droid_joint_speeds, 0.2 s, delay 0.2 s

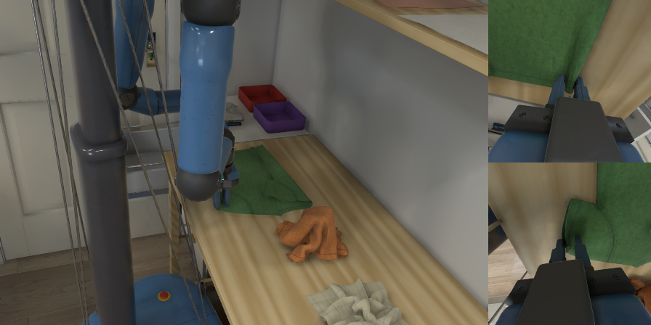R joints -57 -19 102 -3 -82 -32, 220 -24 793, 6 0 -100, 100 -2 6, 21. L joints 8 -21 104 0 -80 -99, 308 245 794, 5 0 -100, -100 2 -5, 22. Torso joints 780. Base. Camera -288 -1078 1665, 41 75 -52, 90 -44 7

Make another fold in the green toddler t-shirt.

[0.03, 0.04, -0.03, -0.01, -0.05, -0.04, 0.88, -0.02, 0.05, -0.04, -0.01, -0.05, 0.02, 0.88, 0.000, 0.000, 0.000, 0.00]
